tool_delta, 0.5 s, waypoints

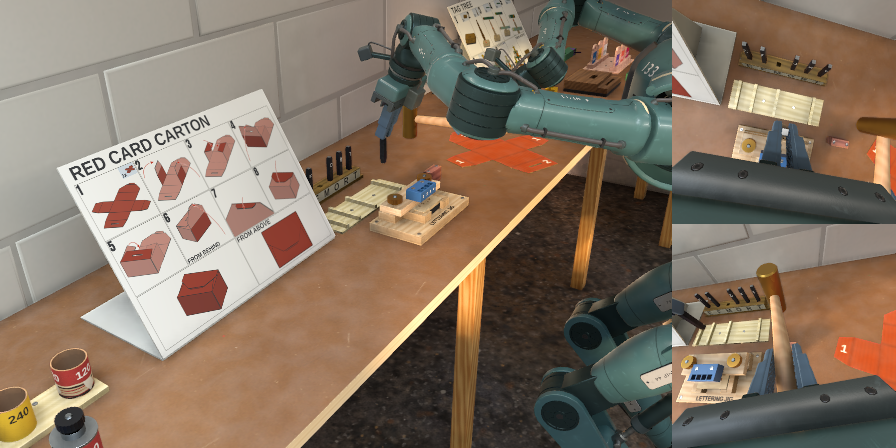R 248 475 1328, -69 65 33, 44 1 90, 23. L 77 443 1226, -29 93 22, 59 -1 81, 8. Base. Camera 613, -2 47 88, 100 4 0

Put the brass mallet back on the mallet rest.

R453488556486502512477 L602477541501501499497
